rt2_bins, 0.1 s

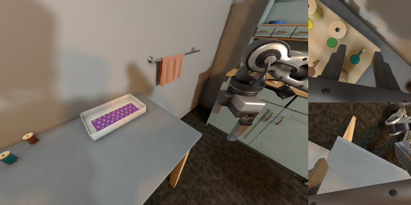R 330 -275 162, 0 0 -100, -97 23 0, 108. L 344 619 104, 17 35 -92, 89 -45 0, 43. Base. Camera 126 -12 422, 79 -11 -60, -14 -99 0

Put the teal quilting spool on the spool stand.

0 128 128 128 128 128 128 5 132 119 128 127 126 116 155 128 128 128
